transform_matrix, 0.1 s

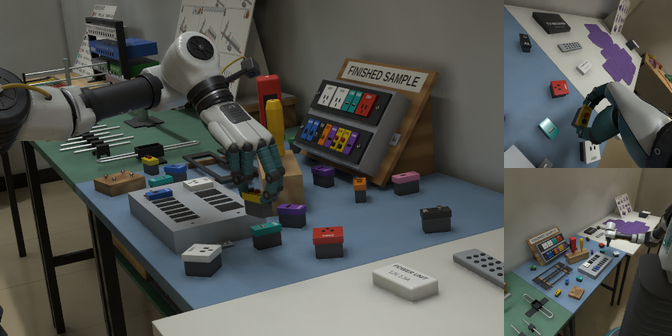R 356 -575 108, 0 -1 -100, -6 -100 1, 40, tips 15 19 124, 24 74 125, 7 74 125, -10 40 58, -21 40 53. Base. Camera -455 -1461 455, 65 72 -25, 72 -69 -10
matrix: 0.998 -0.063 -0.001 0.356 -0.063 -0.998 -0.009 -0.575 -0.001 0.009 -1.000 0.108; gripper: 0.040; thumb: 0.015 0.019 0.124; index: 0.024 0.074 0.125; middle: 0.007 0.074 0.125; ring: -0.010 0.040 0.058; little: -0.021 0.040 0.053
base: 0.000 0.000 0.000

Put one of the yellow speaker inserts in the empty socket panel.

matrix: 0.968 0.253 -0.003 0.356 0.253 -0.968 0.000 -0.526 -0.003 -0.001 -1.000 0.108; gripper: 0.025; thumb: 0.016 0.036 0.121; index: 0.023 0.065 0.123; middle: 0.006 0.065 0.123; ring: -0.010 0.041 0.058; little: -0.021 0.040 0.052
base: 0.000 0.000 -0.001
